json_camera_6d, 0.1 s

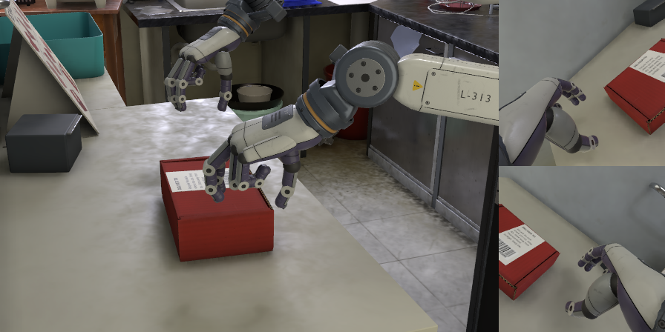R -84 -110 1267, -8 98 20, -88 2 -48, 64, tips 15 7 124, 24 86 125, 6 86 125, -10 40 66, -21 39 60. L 2 35 923, -16 84 51, 99 16 5, 65, tips 15 -7 124, 24 -86 125, 6 -87 126, -10 -40 66, -22 -39 59. Base. Camera 1311, 0 -92 -39
{"right": {"position": [-0.084, -0.110, 1.267], "rotation": [0.469, 0.216, -0.857, -0.879, 0.022, -0.475], "gripper": 0.064, "thumb": [0.015, 0.007, 0.124], "index": [0.024, 0.086, 0.125], "middle": [0.006, 0.086, 0.125], "ring": [-0.010, 0.040, 0.066], "little": [-0.021, 0.039, 0.060]}, "left": {"position": [0.002, 0.035, 0.923], "rotation": [0.040, -0.513, 0.857, 0.986, 0.159, 0.049], "gripper": 0.065, "thumb": [0.015, -0.007, 0.124], "index": [0.024, -0.086, 0.125], "middle": [0.006, -0.087, 0.126], "ring": [-0.010, -0.040, 0.066], "little": [-0.022, -0.039, 0.059]}, "base": [0.000, 0.000, 0.000]}

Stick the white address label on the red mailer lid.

{"done": true}
